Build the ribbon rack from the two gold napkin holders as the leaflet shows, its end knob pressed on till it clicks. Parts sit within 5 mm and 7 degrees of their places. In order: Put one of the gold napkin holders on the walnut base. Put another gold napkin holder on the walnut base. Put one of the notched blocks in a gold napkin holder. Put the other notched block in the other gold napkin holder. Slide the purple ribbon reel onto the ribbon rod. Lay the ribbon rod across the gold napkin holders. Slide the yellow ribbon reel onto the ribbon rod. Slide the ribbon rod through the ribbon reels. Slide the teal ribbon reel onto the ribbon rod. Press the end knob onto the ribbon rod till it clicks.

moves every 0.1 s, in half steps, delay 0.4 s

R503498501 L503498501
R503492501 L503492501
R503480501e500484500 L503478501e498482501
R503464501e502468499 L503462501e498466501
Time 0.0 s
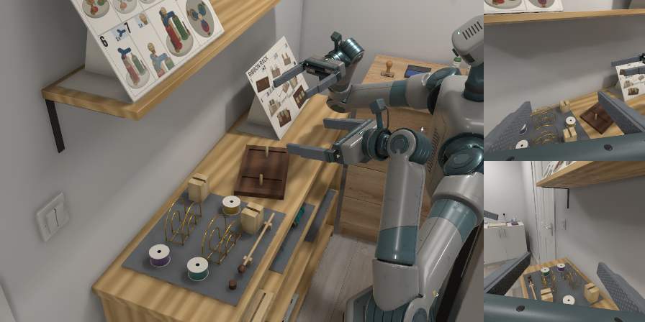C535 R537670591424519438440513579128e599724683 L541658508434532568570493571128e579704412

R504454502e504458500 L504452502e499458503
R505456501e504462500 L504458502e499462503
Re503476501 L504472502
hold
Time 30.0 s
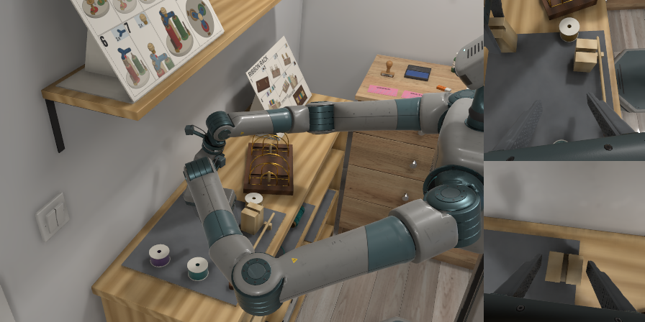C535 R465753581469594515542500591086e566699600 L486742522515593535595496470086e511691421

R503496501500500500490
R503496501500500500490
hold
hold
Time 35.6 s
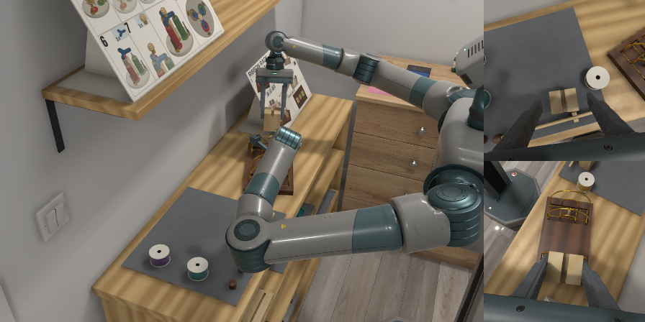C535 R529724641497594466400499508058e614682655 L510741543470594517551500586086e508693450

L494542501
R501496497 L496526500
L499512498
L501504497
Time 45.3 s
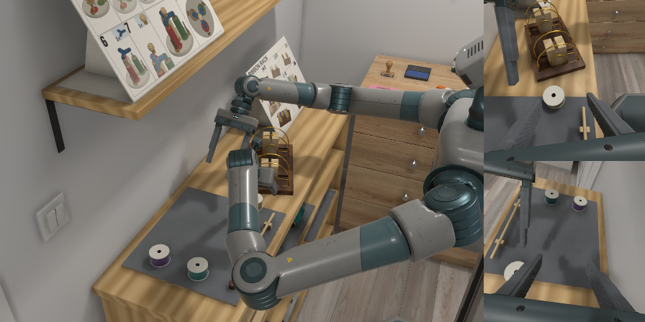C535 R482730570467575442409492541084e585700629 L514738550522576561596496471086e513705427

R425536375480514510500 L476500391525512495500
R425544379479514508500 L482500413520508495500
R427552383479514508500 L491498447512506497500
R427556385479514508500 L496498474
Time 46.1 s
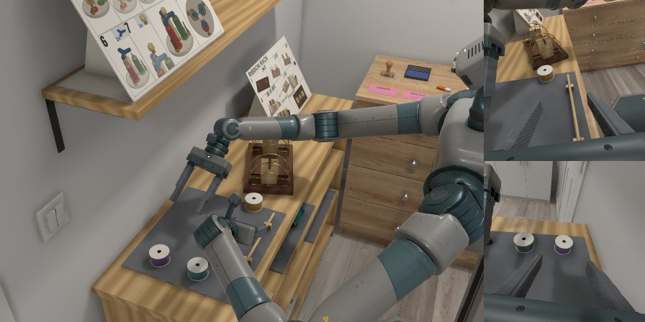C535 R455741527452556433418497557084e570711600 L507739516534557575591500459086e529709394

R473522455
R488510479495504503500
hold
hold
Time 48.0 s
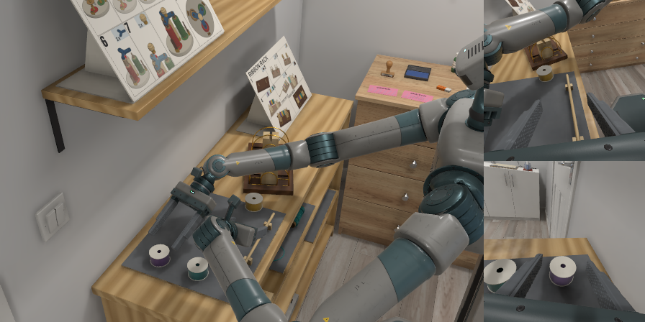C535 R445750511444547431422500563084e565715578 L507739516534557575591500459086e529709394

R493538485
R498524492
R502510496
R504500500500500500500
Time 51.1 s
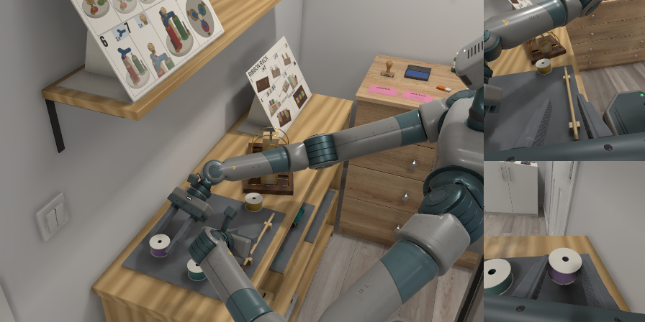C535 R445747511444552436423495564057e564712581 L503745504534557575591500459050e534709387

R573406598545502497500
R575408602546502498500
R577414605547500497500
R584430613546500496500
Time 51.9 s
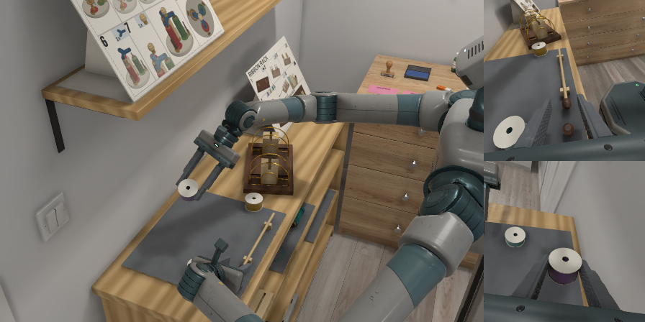C535 R465720539443574465424468557057e571689614 L499751491534557575591500458050e538708382

R599500630546496487500
R599502630545496485500
R599506630544496483500
R599510630543496481500
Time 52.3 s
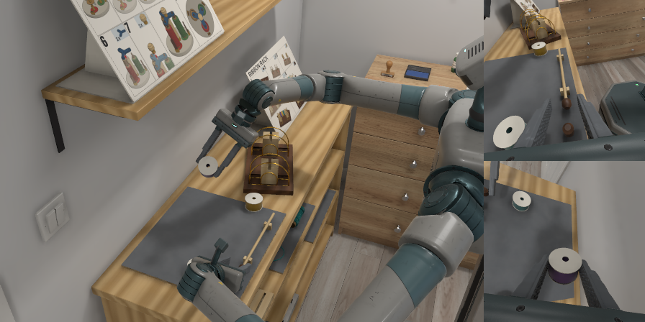C535 R479716558446582484422458547057e578680627 L499751491534557575591500458050e538708382

R599516630543496481500
R601522629544496480500
R600528627543496479500
R598534625542496477500
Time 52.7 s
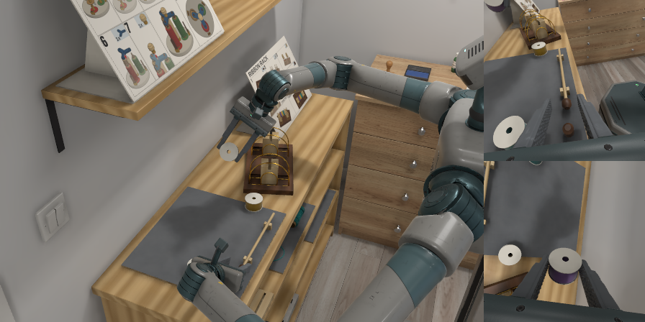C535 R495717579452587504419453535057e587673637 L499751491534557575591500458050e538708382

R596538624540496478500
R594542621539498476500
R591542616538498477500
R578536598533498480500
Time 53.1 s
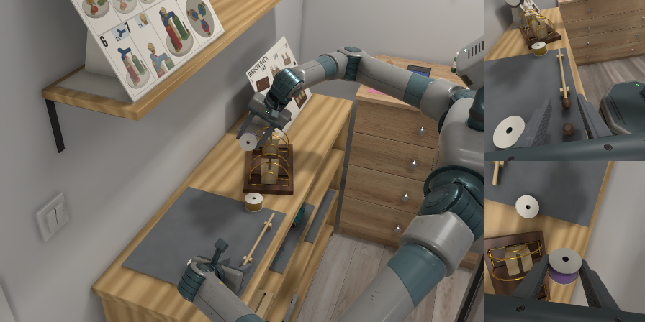C535 R510721599460588524413455522057e597671645 L499751491534557575591500458050e538708382

R562528577526498485500
R540516548
R522508524509500495500
hold
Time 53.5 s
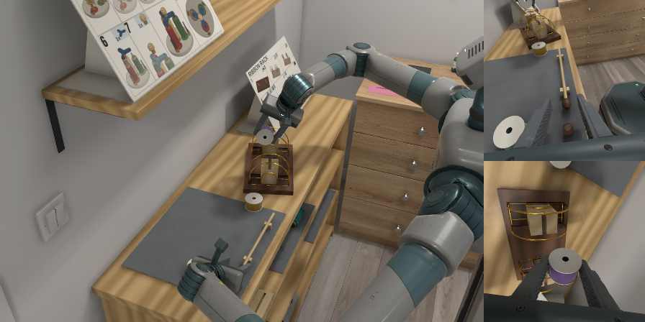C535 R524727618469585542408462511057e606671651 L499751491534557575591500459050e538708382

hold
hold
hold
hold
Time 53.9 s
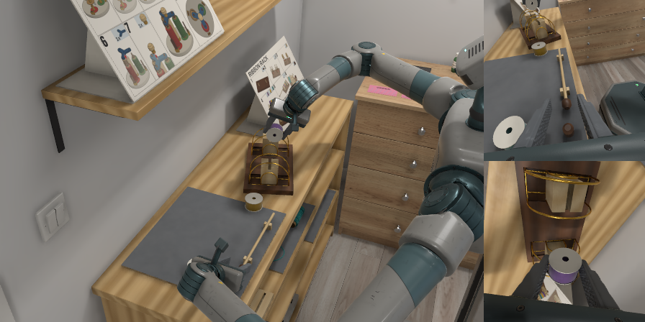C535 R530730626474583549406466507057e609671653 L499751491534557575591500458050e538708382

R500498500
R499500498
hold
R500500500
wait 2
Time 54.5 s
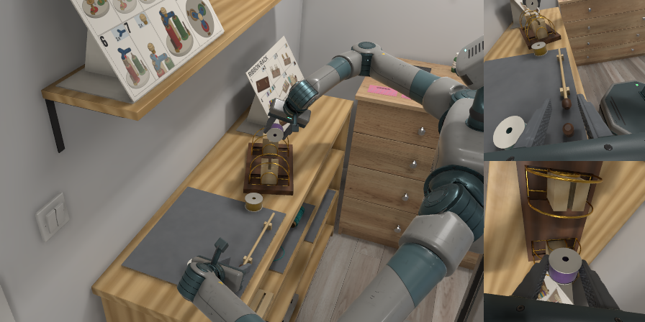C535 R530731626474583550406466507057e608671653 L499751491534557575591500458050e538708382

hold
L506512506500498500500
L512526512
L515540517499496498500
L516542519
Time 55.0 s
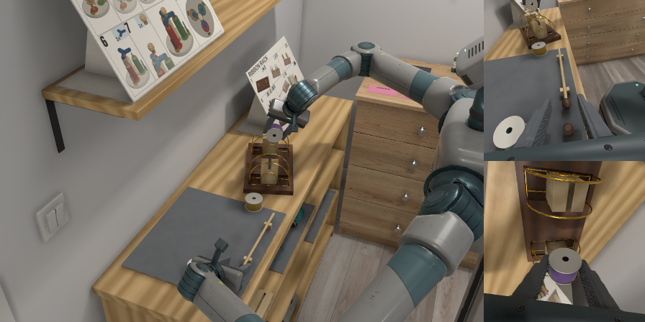C535 R530731626474583550406466507057e608671652 L499751491534557575591500458050e538708382

L513540518
L510534517
L507522512
hold
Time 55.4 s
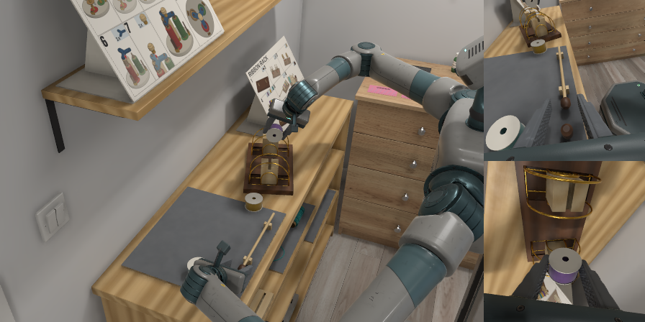C535 R530731626474583550406466507057e608671652 L501756493533557575592500460050e539710382

hold
L503498501501500502460
L503498501501500502460
L503498501500500500460
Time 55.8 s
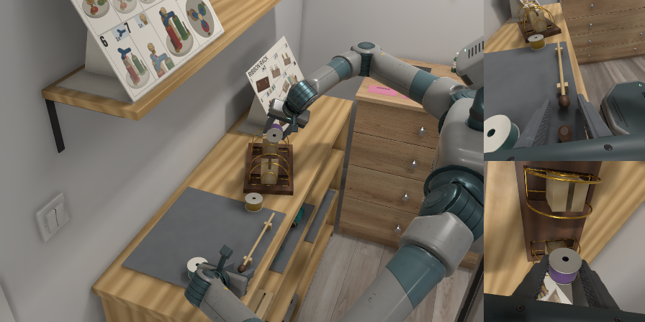C535 R530731626474583550406466507057e608671652 L502761495533557575592499460050e539713384

L503498501500500500479
hold
hold
R513500487 L503476501
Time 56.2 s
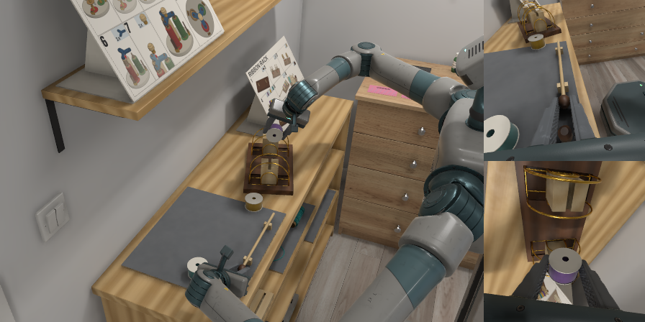C535 R530731626474583550406466507057e608671652 L502761495533557575592500460020e539713384

R522502478498500501500 L505454501499500503500e493476492
R522502478 L518432510501496506500
L534428522502490511500
L554440540506482517500
L566456556507476524500
L567468576509472527500
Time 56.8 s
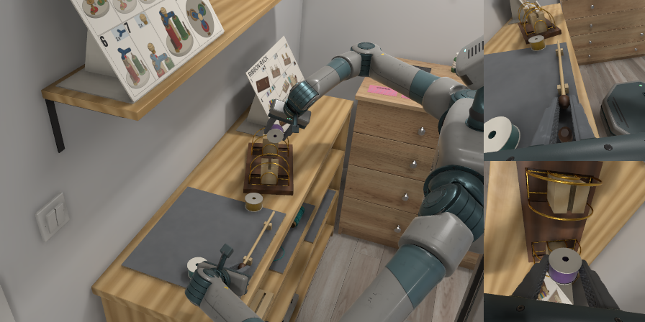C535 R531731624474583550406466507057e608672652 L502757495532558575592500460020e539710382

L558470593510472529500e499494498
L549470601510472529500e483510522
L541470599510474529500e480538540
L534472587510478524500e485560549
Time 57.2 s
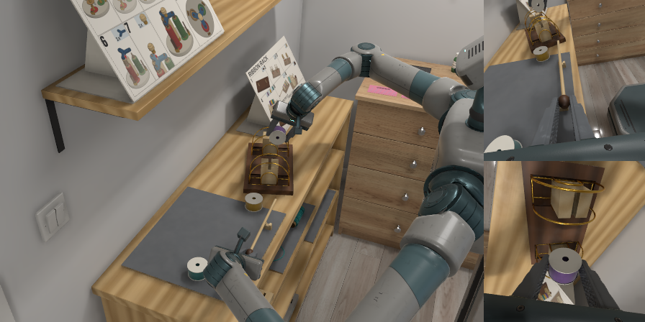C535 R533731623474583549406466507057e608672652 L510748502519559579595510470020e543705376

L527476572508482521500e489568551
L515482549505486513500
hold
L503494510502496503500
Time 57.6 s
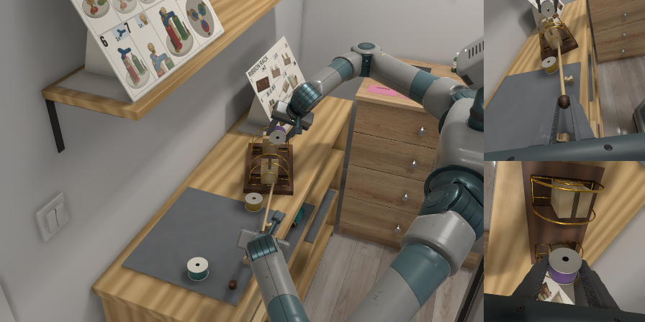C535 R532732623474583549406466507057e608672652 L518744519495556583595528486020e540709380

hold
hold
hold
L501498518
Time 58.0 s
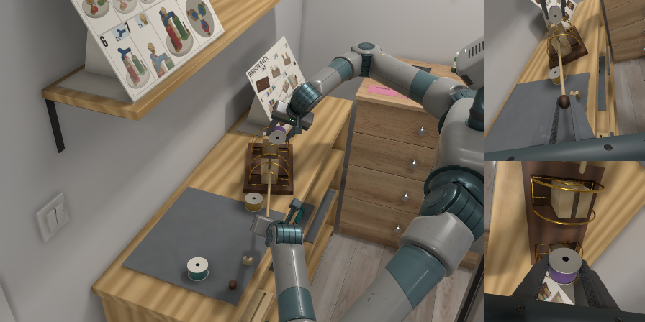C535 R532731623474583549406466507057e608672652 L519742525487554583594534493020e539715385

L503496536
L504496558
L506496569
L508496575
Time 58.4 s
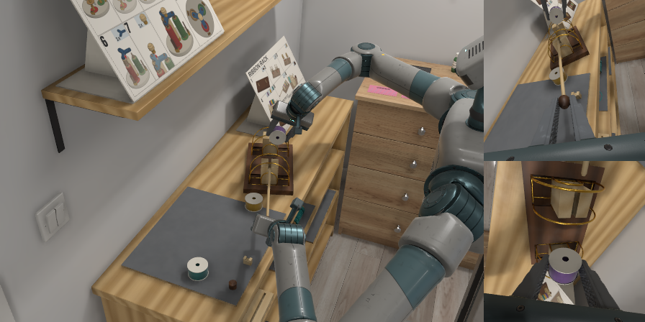C535 R532731623474583549406466507057e608672652 L520742525487553583594534493020e539716385

L509496576
L509498576
L509498576e475532587
L508498572
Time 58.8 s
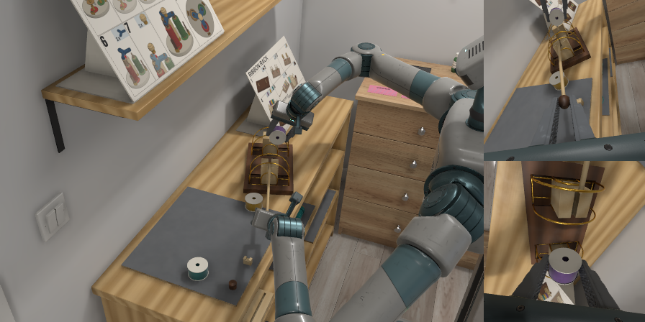C535 R532731623474583549406466507057e608672652 L520742534487554583594534493020e535722396

L508498560
L508498540
L503496521
hold
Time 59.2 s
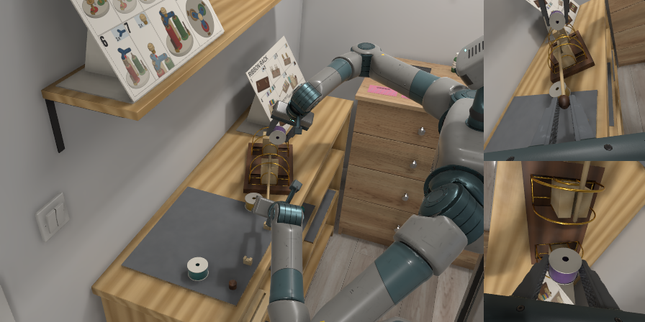C535 R532731623474583549406466507057e608672652 L521742546487554583594534493020e531728410

hold
hold
hold
hold
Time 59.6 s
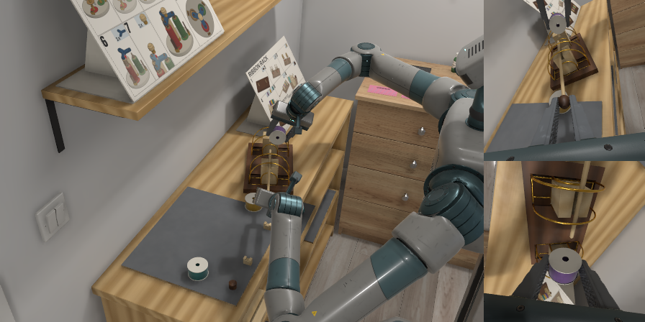C535 R533731623474583549406466507057e608672652 L521742553487554583594534493020e530730415

hold
hold
L502498496
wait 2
L502498499
hold
R502502499 L502500499
R495518499501498502500 L503508501
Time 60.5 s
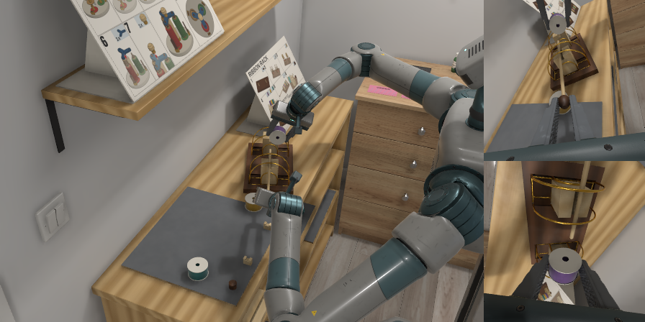C535 R533731623474583549406466507057e608672652 L521742553487554583594534493020e530730415

R486536499 L503516501499498498500
R478554502 L503522501
R475564501 L503522501
R477564500 L502516499
R478556499
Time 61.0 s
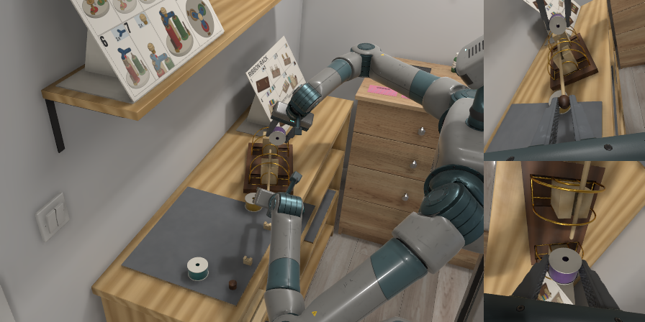C535 R531735623473583549406466507057e608673652 L521743553487554583594534493020e530731415

R487538501
hold
hold
R502500499
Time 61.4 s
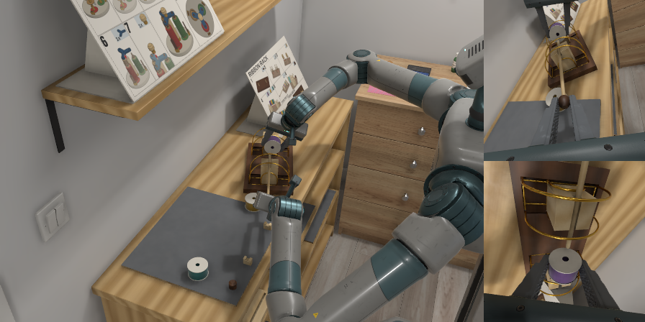C535 R527744624473583549406466506057e605679650 L521746553487554583594533493020e532732415

hold
hold
hold
hold
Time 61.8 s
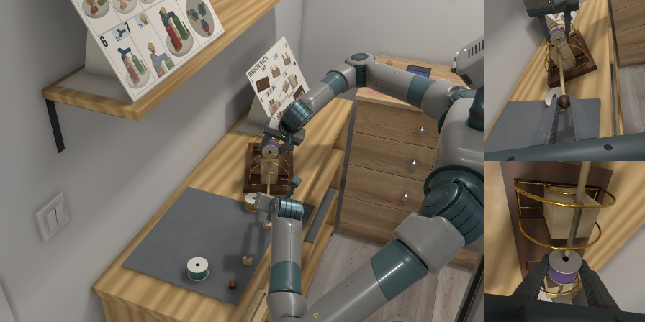C535 R527747624473583549406465506057e605680650 L521746553487554583594533493020e532732415

R501496497
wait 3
R501496497500502500500 L503498505
L503498512
R501496490 L504498519
R500498484 L503498521
R500500477 L505498520
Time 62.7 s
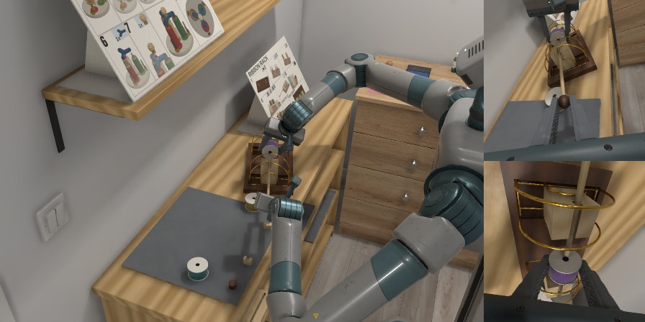C535 R526747624473583549406465506057e605680650 L521746553487554583594533493020e532732415

R499500475 L505498520
R500500481 L504498519
L504498519
L504498514
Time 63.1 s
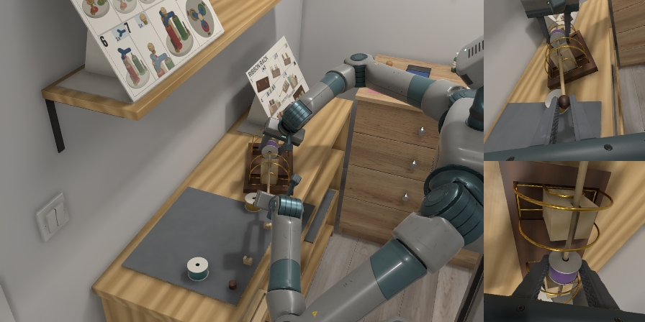C535 R526746622473583549406465507057e603681649 L522746556487554583594533493020e531733419

L502498508
hold
hold
hold
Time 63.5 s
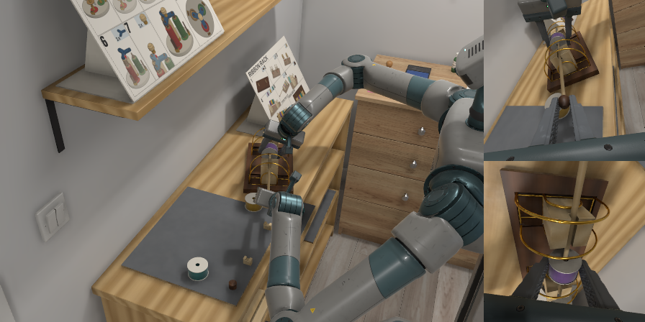C535 R526747619473583549406465507057e601681648 L522746559487554583594533493020e531734422

R502498499502500499515
hold
hold
R502498499500500500500
R507486496
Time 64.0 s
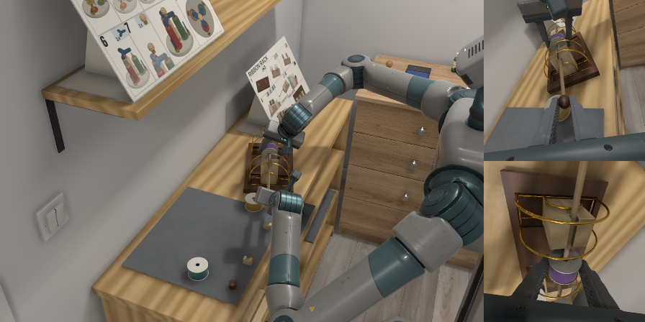C535 R526747619473583550406466507062e601681648 L522746559487554583594533493020e531735423

R514466492
R520438486497500499500e503464505
R525416480495498496500e503442505 Le498498501
R522404475492494491512e502424503 Le498500501
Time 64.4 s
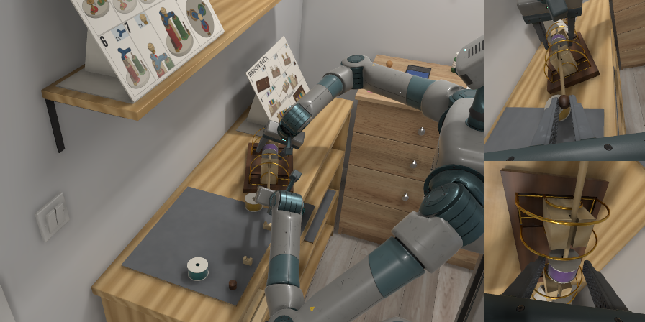C535 R526747619474583550406466507072e601681648 L522746559487554583594533493020e531735423

R515404470484490481500
R502412464476486475500
R491424459471482471500
R482438450467480468500
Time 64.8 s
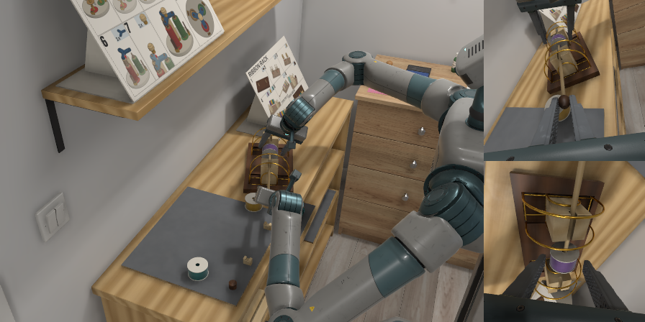C535 R529735617474584548406467506077e602673649 L522746560486554583594533494020e531734422

R475448443465478469500
R470460434464478471500
R466472427465476472500
R462484420465476472500
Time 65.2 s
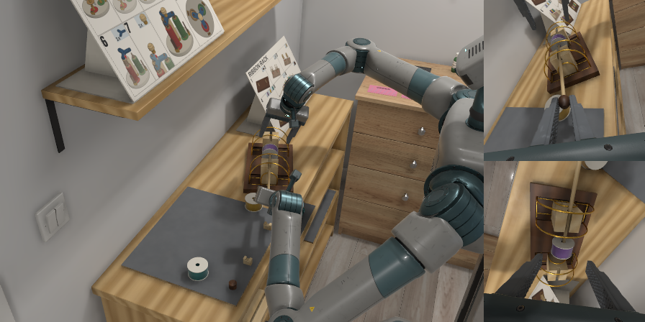C535 R528723611484593534402482501084e600664647 L522746560487554583594533493020e531735423

R458492415463476473500e433504442
R455496413461478474500e431492436
R454498411462478476500e435498434
R455500413462478479500e432506429
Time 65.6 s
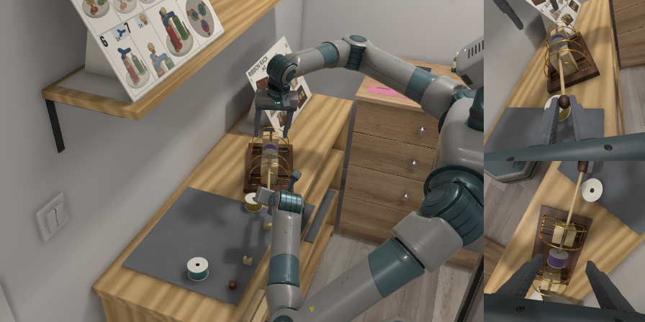C535 R524718601495599516400497492084e593662641 L522746560486554583594534493020e531735423

R459506417460478480500
R467522429459478483500
R476542444457478486500
R487564459455480487500
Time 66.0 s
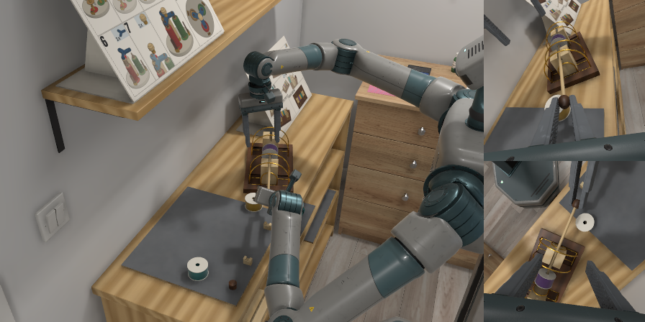C535 R516717586512599493403510477084e582662631 L522746559486554583594533493020e531734423

R494578471455480487500
R499584475453482488500
R500584477453480488500
R501584478456482489500
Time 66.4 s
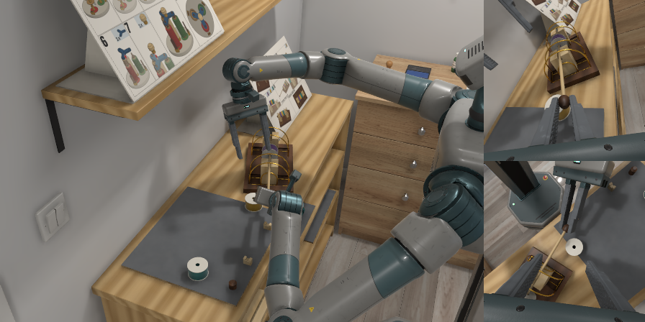C535 R511721576522594475407512464084e575670623 L522746559487554583594533493020e531735423

R499582479456482489500
R501574483462484490500
R502560485467486492500
R503540489478490495500
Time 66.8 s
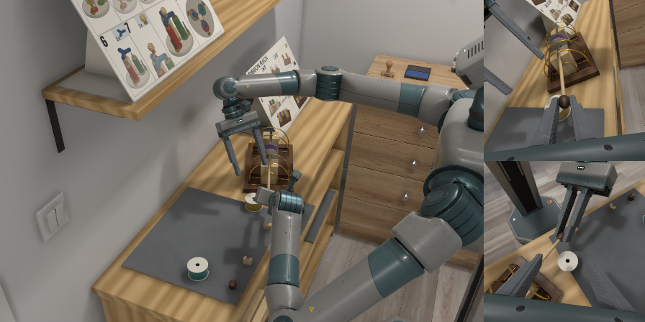C535 R510737572534581453414507450084e571683616 L522746559486554583594533493020e531735422

R505522492
hold
hold
hold
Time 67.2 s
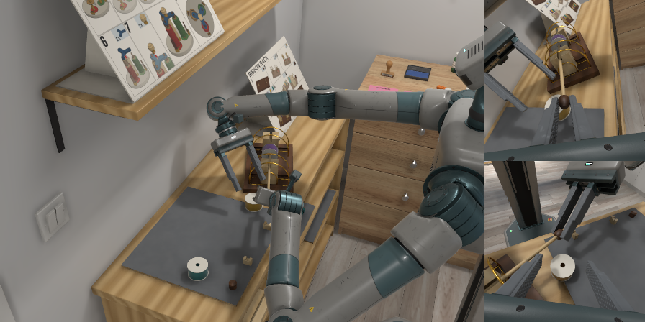C535 R509748569543568441418501442084e565691603 L522746559487554583594533493020e531735422

R506498499500500500500
hold
R506498499
hold
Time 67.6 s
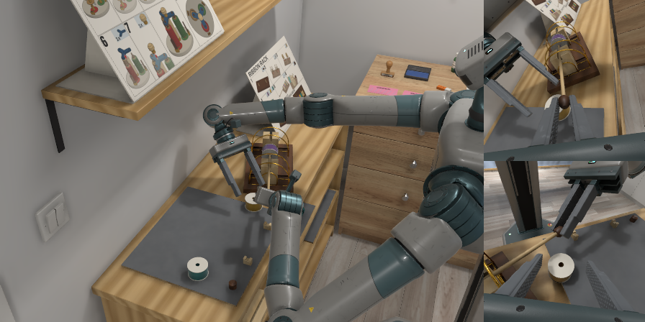C535 R509749569544567440419501442084e564692600 L522746559486554583594533493020e531735423

hold
R512514497
R517532494499500503500
R523550491
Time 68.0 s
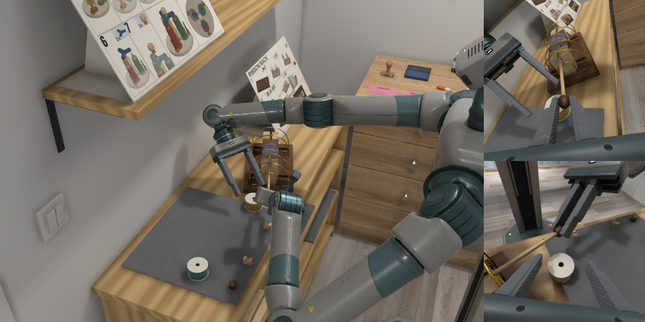C535 R509749569544567440419501442084e564692599 L522746559487554583594533493020e531735422

R522556489
R519552489
R516544488
R511526491
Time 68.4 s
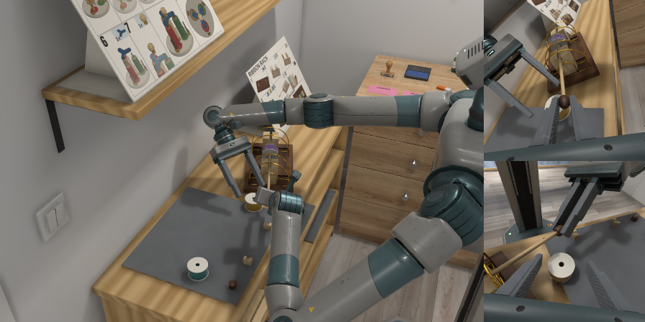C535 R511753568544567440419500441084e566695602 L522746559487554583594533493020e531735423

hold
hold
R504498500500500500460
R504498500500500500460
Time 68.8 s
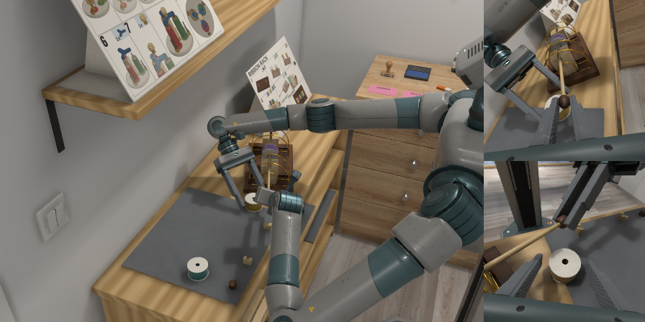C535 R512760567543567440419500441084e568700603 L522746559487554583594533493020e531735423

R504498500500500500460
R504498500500500500490
R506498499500500500490
R506498499500500500490
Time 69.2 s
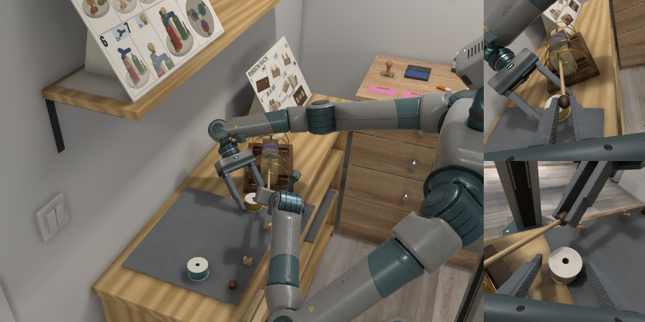C535 R513761567543567440419500441060e567700602 L522746559487554583594533493020e531735423

hold
hold
R504498500
hold
hold
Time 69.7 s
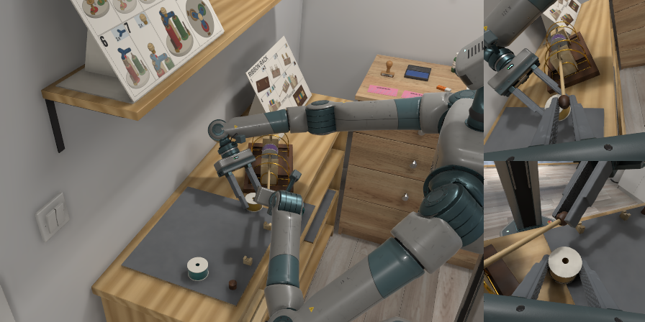C535 R513761566543567440419500441057e568700602 L522746559487554583594533493020e531735423

hold
R505472501501500502500
R507446503504500502500
R508416509512504504500
R510406517519508505500
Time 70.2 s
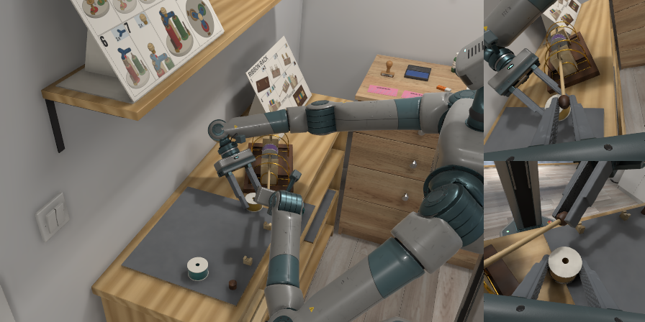C535 R513761566544567440419500441057e567700602 L522746559486554583594533493020e531735423

R513408525529512506500
R515420533536514506500
R515428537542516508500
R516428542545516508500 L500502500498500501500
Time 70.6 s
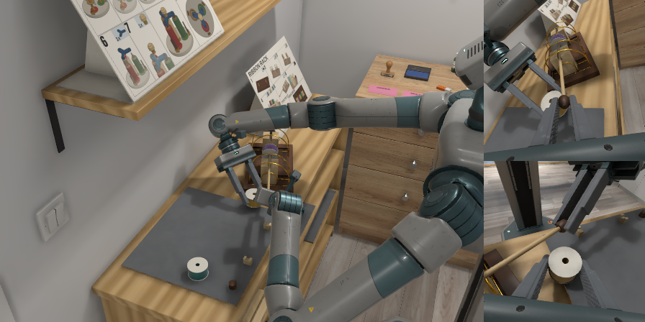C535 R513751568541571443418502443057e570695611 L522746559487554583594533493020e531735422

R513430541546516510500 L502498499
R514430543546516510500
R515428545547516509500
R515428545547518509500e512414516 Le499498503
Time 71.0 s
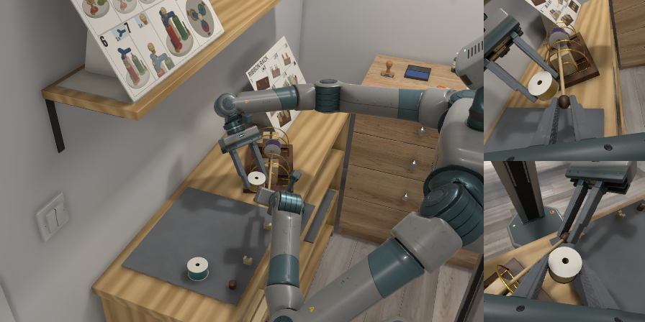C535 R515741572535582455414509450057e575685622 L522746559487554583594533493020e531735422

R515426545547518509500e511398510
R516428546547518509500e512392504
R520440553547516512500e517412509
R524456563546518514500e524436516
